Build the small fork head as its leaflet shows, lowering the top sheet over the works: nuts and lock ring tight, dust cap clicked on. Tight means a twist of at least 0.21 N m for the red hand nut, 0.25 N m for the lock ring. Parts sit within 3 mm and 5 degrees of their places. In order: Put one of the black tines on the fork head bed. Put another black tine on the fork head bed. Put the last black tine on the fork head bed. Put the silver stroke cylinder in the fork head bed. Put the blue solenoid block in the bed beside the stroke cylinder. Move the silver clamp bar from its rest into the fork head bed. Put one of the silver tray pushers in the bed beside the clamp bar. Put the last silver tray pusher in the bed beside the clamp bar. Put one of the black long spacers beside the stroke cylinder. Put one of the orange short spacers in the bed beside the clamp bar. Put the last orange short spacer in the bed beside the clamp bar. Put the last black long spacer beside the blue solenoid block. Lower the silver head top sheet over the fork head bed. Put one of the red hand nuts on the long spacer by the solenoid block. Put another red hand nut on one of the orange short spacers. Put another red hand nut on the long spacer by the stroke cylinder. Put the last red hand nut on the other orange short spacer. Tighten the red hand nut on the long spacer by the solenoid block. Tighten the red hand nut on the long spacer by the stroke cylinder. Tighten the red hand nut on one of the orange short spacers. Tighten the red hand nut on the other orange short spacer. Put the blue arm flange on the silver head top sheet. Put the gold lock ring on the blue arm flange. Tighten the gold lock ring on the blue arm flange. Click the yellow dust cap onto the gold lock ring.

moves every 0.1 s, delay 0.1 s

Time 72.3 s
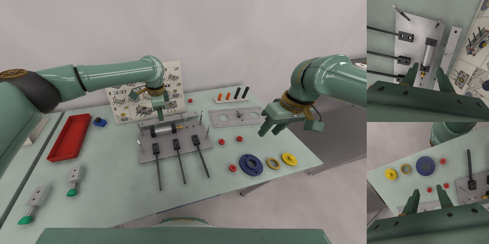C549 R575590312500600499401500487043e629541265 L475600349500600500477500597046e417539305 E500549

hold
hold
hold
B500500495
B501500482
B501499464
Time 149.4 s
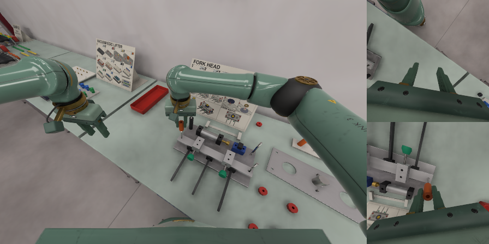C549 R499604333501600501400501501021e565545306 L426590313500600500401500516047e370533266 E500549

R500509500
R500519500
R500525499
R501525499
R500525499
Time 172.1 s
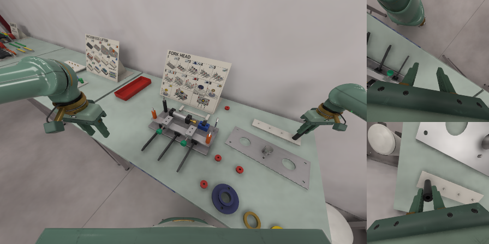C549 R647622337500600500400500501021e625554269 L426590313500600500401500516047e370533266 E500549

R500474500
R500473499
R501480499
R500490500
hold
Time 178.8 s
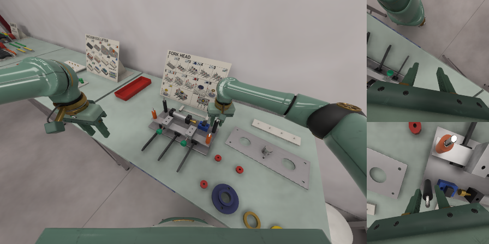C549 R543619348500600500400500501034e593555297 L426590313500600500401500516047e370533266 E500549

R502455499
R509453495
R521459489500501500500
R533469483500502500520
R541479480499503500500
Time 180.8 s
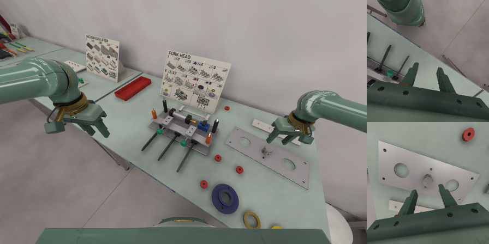C549 R601616319500600500401500512054e633547255 L426590313500600500401500516047e370533266 E500549

hold
hold
R499509499500501500500
R499519498
R499525498
R500526499
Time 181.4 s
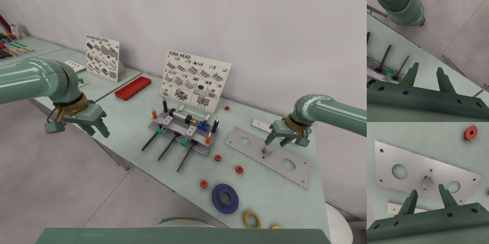C549 R601620318500600500401500513054e633548256 L426590313500600500401500516047e370533267 E500549

R499525499
R499524499
R500519499
R500512500
R500506500
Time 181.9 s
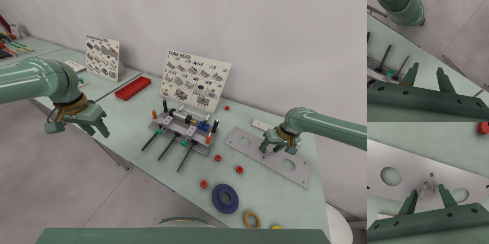C549 R601634318500600500401500513054e631553258 L426590313500600500401500516047e370533266 E500549

hold
hold
R500499500500501500460
R500499500500501500460
R500499500500500500465
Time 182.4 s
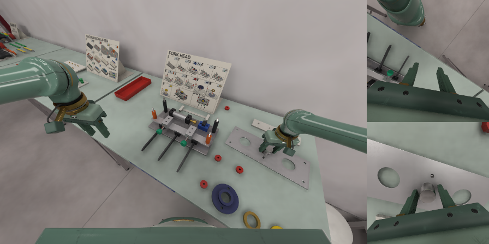C549 R601635318500600500401500514035e631554258 L426590313500600500401500516047e370533267 E500549

hold
R500498500
R500490500
R500480500
R499475500
R499475500
R500483500
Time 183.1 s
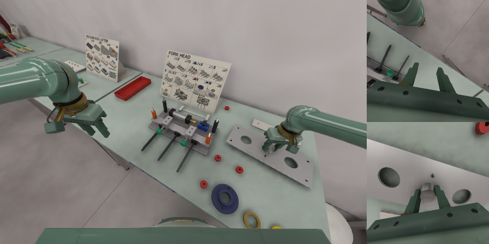C549 R601628318500600500401500514036e632551257 L426590313500600500401500516047e370533266 E500549

hold
hold
hold
R498482500
R496467500500499500500
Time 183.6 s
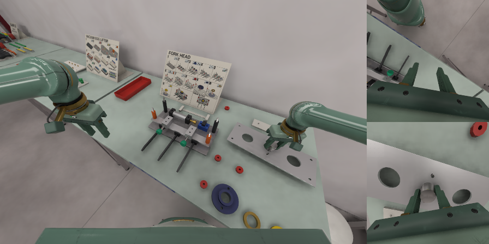C549 R601626318500600500401500514036e632550256 L426590313500600500401500516047e370533266 E500549

R492454503
R487450505501498500500
R477450509501498500500
R468456512501498500500
R458466516501498501500
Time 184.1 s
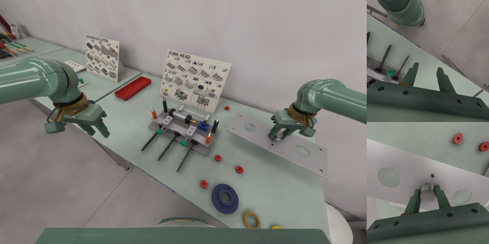C549 R594603321501600499401501512036e630544262 L426590313500600500401500516047e370533266 E500549

R452476518501498501500
R450486518500498501500
R448492519500497500500
R448496519
R448496519501498500500
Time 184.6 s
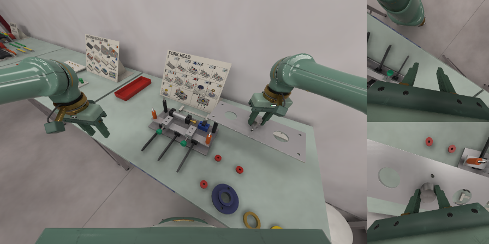C549 R569595331501600499400501508036e617543282 L426590313500600500401500516047e370533266 E500549

R448497519501498501500
R449497518501498501500
R448496518
R448496519501498500500
R448496519
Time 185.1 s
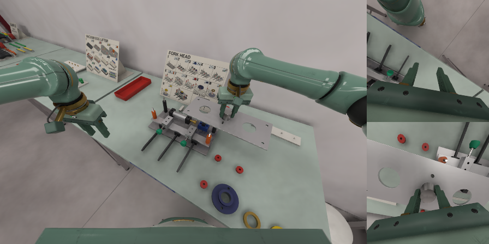C549 R542595342500600500400500506036e595542298 L426590313500600500401500516047e370533266 E500549

R448497518501498500500
R449497518501498501500
R450498518501498501500
R450501518501498500500
R454504517501498500500
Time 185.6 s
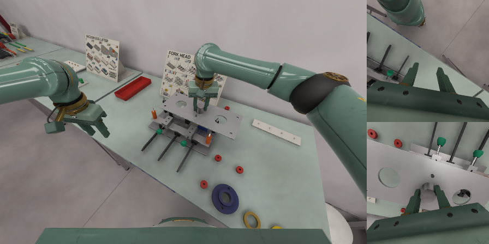C549 R515596352500600500400500502036e566542306 L426590313500600500401500516047e370533266 E500549

R465507512
R478508507
R491505503
hold
R501497500500500500500
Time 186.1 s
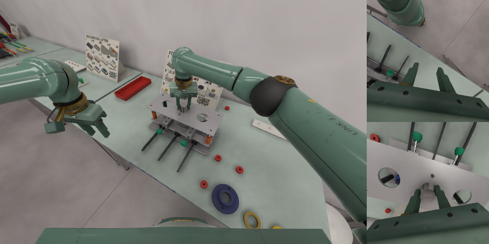C549 R501601357500600500400500501036e552545306 L426590313500600500401500516047e370533266 E500549

hold
hold
R501500500
R502503501
R502505501
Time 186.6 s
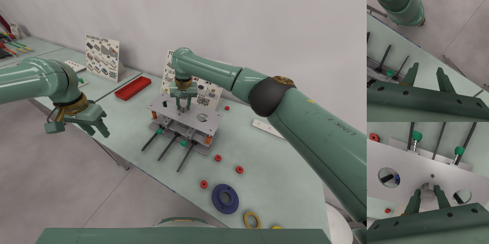C549 R502601358500600500400500501036e552546306 L426590313500600500401500516047e370533266 E500549

R501504500
R500504499
R500503499
hold
hold
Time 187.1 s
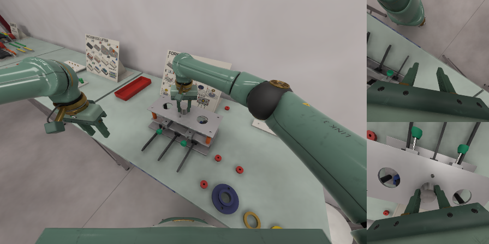C549 R502605358500600500400500501036e551547305 L426590313500600500401500516047e370533266 E500549

hold
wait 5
R500500498
R500504498
R500506499
R500505499
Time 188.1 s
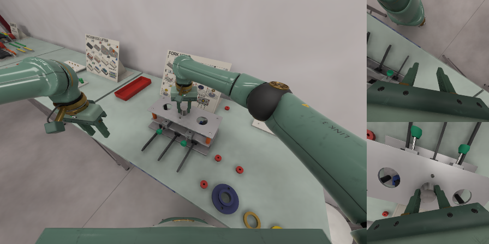C549 R502607358500600500400500501036e551549305 L426590313500600500401500516047e370533266 E500549

R500504499
R500503499
hold
R500498499
hold
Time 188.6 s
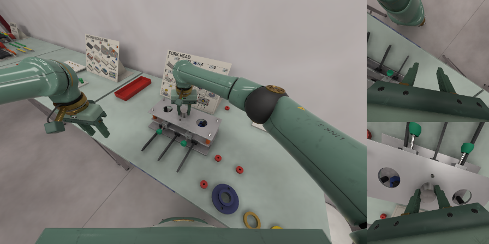C549 R502610358500600500400500501036e551550305 L426590313500600500401500516047e370533266 E500549

hold
R501500499500500500514
R500500499500500500513
hold
hold
R501492500
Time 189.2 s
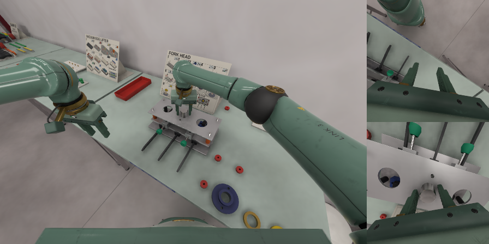C549 R502610358500600500400500501049e551550305 L426590313500600500401500516047e370533266 E500549

R501479499
R505467495
R512460488500501500500
R522463480500503500500
R531473471500503500500
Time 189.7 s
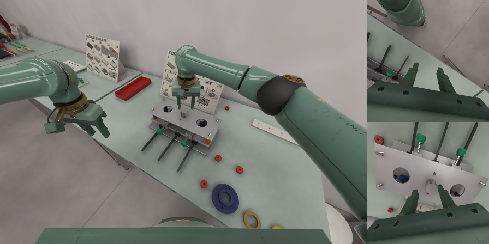C549 R507595354500600501400500503049e562542306 L426590313500600500401500516047e371533266 E500549

R536485464499503500500
R538492462499503500500
R539496461499503500503
R539499462499503500500
R539500461498503500496
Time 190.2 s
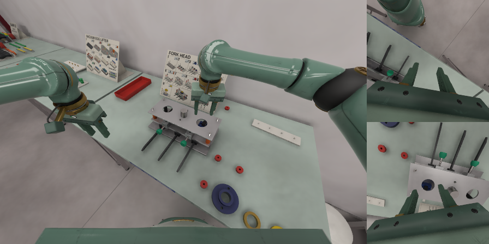C549 R526590334499600502400499508052e590538301 L426590313500600500401500516047e370533266 E500549

R539500461498503499500
R539501461498503499500
R539501461499503499500
R539505462499504500500
R538511463499504500500
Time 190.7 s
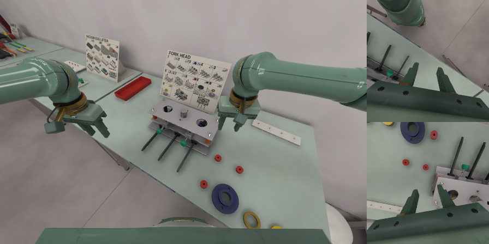C549 R546591314499600502401499514048e613537286 L426590313500600500401500516047e370533266 E500549

R535521465
R531531469499503499500
R525539475499503499500
R518545482499503500500
R512549487499503500500
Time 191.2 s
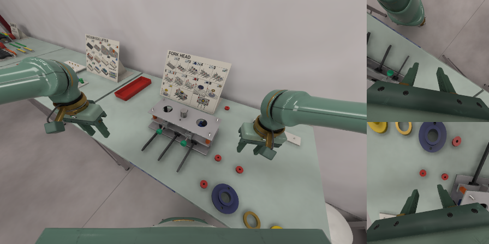C549 R560608300500600501402500519048e626546270 L426590313500600500401500516047e370533267 E500549

R508549492500503500500
R505543495500503500500
R502533497
R500519499
R500508500
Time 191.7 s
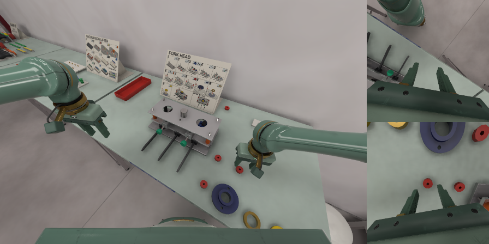C549 R562628297500600500403500523048e626555268 L426590313500600500401500516047e370533266 E500549

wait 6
R500500500
hold
hold
hold
R499507499500501500500
R499515498
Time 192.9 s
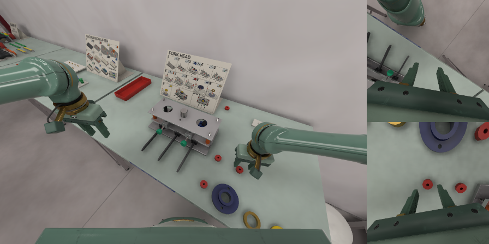C549 R562629297500600500403500523048e625556268 L426590313500600500401500516047e370533267 E500549

R499518498500501500500
R500517499
R500513499
R500509499
R500504500
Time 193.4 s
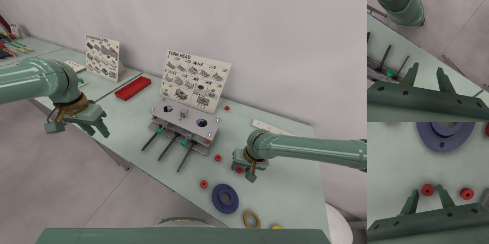C549 R562637297500600500403500524048e624560268 L426590313500600500401500516047e370533266 E500549

hold
R500500499
R500500499500500500460
R500500499500500500460
R500500500500500500461
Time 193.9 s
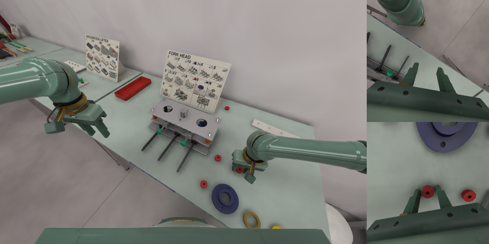C549 R562638297500600500403500524029e624560268 L426590313500600500401500516047e370533267 E500549

hold
R500497500
R500488500
R500477500
R500473500
R500476499
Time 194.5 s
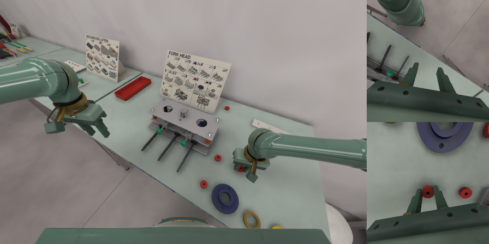C549 R562632297500600500403500524029e625556268 L426590313500600500401500516047e370533266 E500549

R500486499
hold
hold
hold
R496494511500499500500
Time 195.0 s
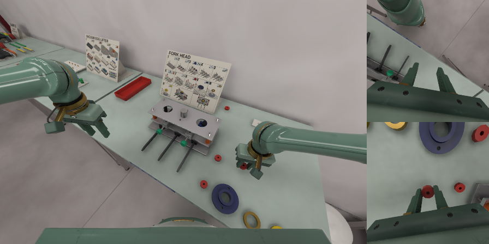C549 R562627297500600500403500524029e626555268 L426590313500600500401500516047e370533266 E500549

R492488523500497500500
R488483534500496500500
R485481540500495500500
R484479543500494500500
R484478544500494500500
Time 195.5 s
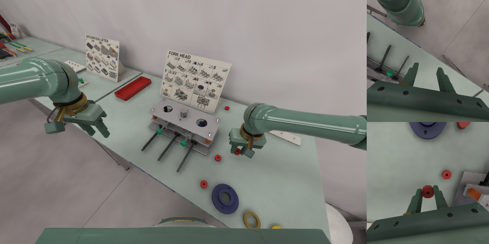C549 R556618315500600499401500516029e618552280 L426590313500600500401500516047e370533266 E500549

R484478543501495500500
R484478544501495500500
R484479544501494500500
R485480543500494500500
R485481542501495500500
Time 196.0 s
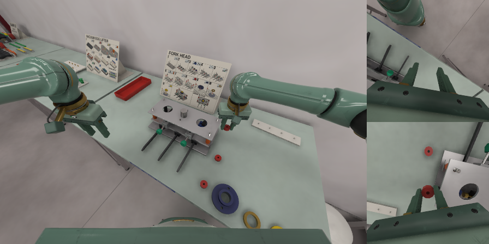C549 R549608336500600499400500507029e607548290 L426590313500600500401500516047e370533266 E500549

R486484539501495500500
R489493530
R493500521501498500500
R497502510
hold
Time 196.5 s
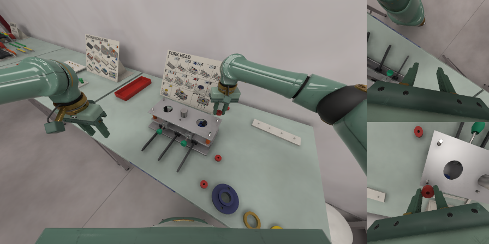C549 R543604352500600499400500501029e592546299 L426590313500600500401500516047e370533266 E500549

hold
R500500499
hold
R500501500
hold
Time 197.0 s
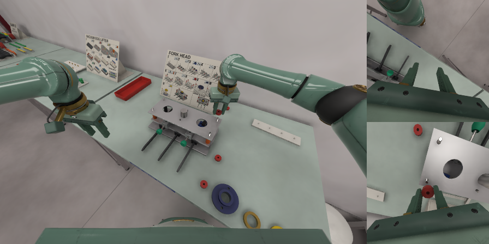C549 R543604353500600500400500501029e592547300 L426590313500600500401500516047e370533266 E500549

R500500499
hold
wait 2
R500501492
R500502485
R500503488
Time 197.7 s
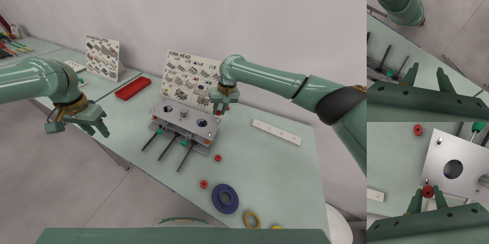C549 R543605350500600500400500501029e594547298 L426590313500600500401500516047e370533266 E500549

R500504496
R500505500
R500505500
R500504500
R500504500
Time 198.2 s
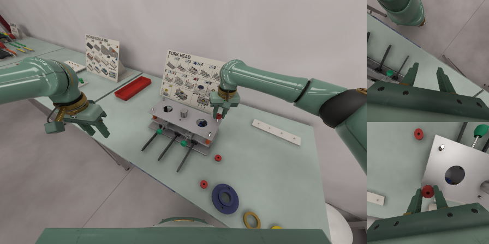C549 R543607349500600500400500501029e594548298 L426590313500600500401500516047e370533266 E500549

R500506500
R500508499
R500509499
R500508499
R500504500
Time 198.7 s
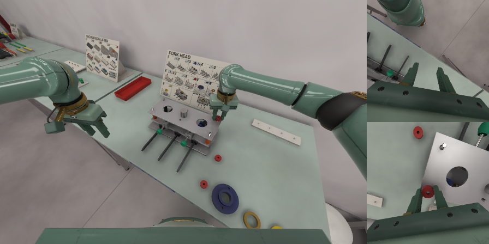C549 R543611349500600500400500501029e594550298 L426590313500600500401500516047e370533266 E500549

hold
hold
R500502500500500500514
R500502500500500500513
hold
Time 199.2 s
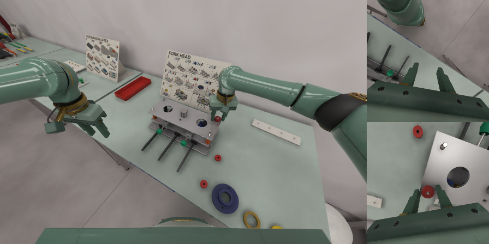C549 R543612349500600499400500501042e593551298 L426590313500600500401500516047e370533266 E500549

hold
R500497498
R500489495
R500481489500498500500
R500483476500490500500
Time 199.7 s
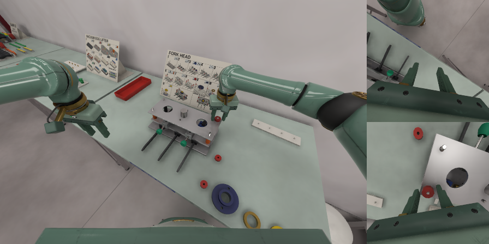C549 R543608347500600500400500499042e595548297 L426590313500600500401500516047e370533266 E500549

R500491462500482500500
R499497456500477500500
R499500455499476500506
R499505457499476500500
R499512458499476500500
